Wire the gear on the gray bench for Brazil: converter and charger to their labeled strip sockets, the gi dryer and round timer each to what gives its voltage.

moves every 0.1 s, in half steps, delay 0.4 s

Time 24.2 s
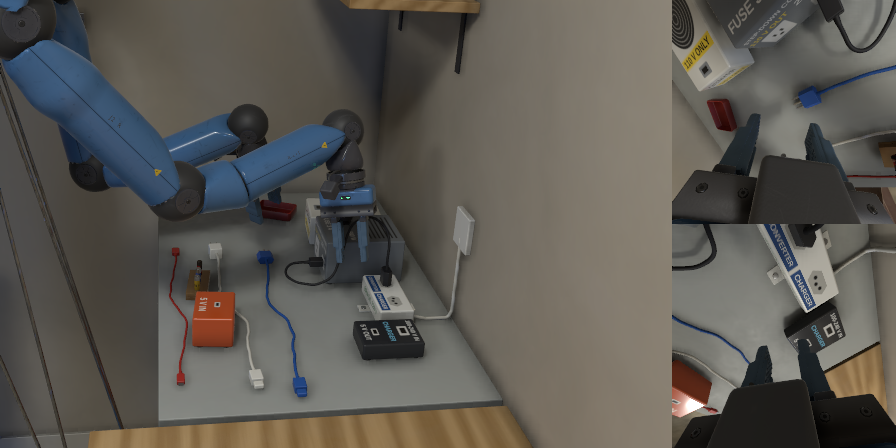C524 R517666585513595471598483489033e442626559 L473669651511589544443542430054e391643634

R465526404465488508500 L500526500522526538503
R465526406466488506500 L508522496522522538500
R465524410467490507500 L514518492522520538500
R465522417467490509500 L515514488520518539500
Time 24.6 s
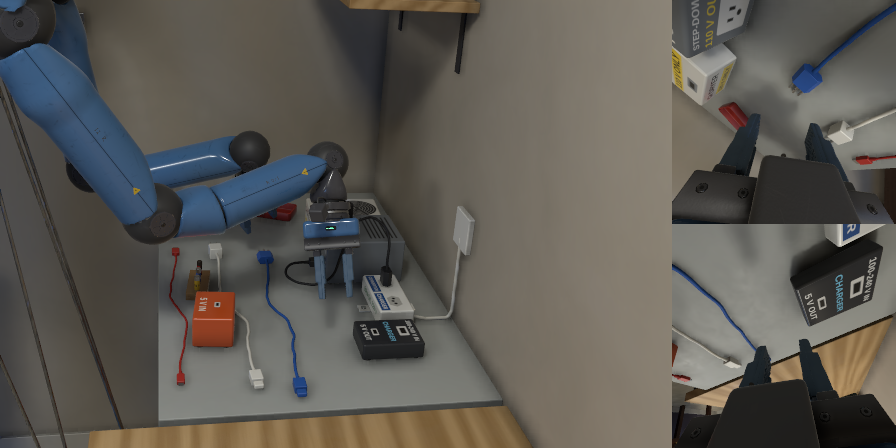C524 R509673563513585449599487503036e432634551 L470676653502581559418535455054e392643632

R472518432474490507500 L515508488515514533500
R479512454481492506500 L512502492511508523500
R488504474489496502500 L507500494506504513500
R495500492
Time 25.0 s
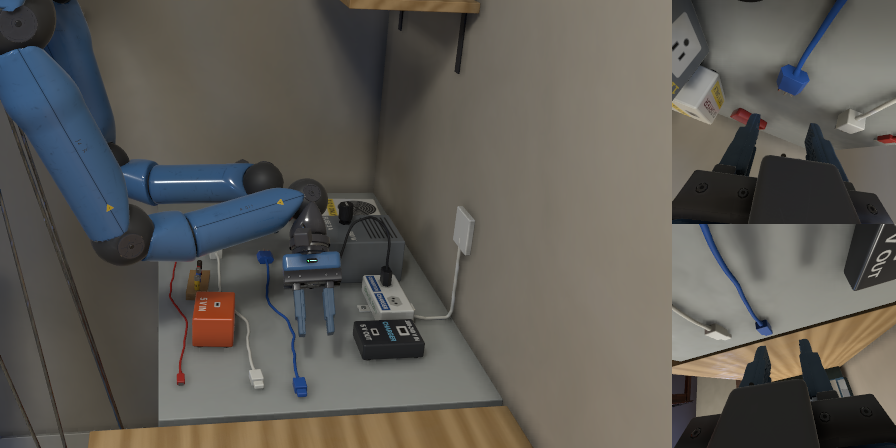C524 R502679542513570430599495514036e422639544 L472680652490569572404513474057e402640629

R498500499
hold
hold
R500512500 L498512499
